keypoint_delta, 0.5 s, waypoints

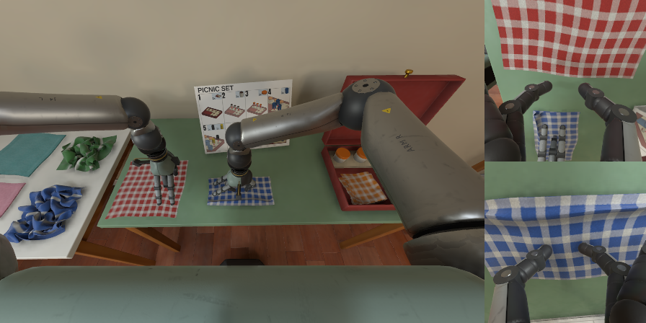R -8 650 324, 0 100 2, -100 0 -4, 35, tips 0 -27 145, 23 103 129, 0 25 146, -23 103 129. L -266 586 337, -1 100 -1, -1 1 100, 35, tips 0 27 145, 23 -102 129, 0 -25 147, -23 -102 129. Base. Head 0 54. Camera 669, 0 81 58, 100 0 0

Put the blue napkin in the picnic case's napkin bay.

R501503500486500499510499500t500507500i500500500m500494500r500500500 L500500501500501504500501495t500500500i500500500m500500500r500500500 B500500500
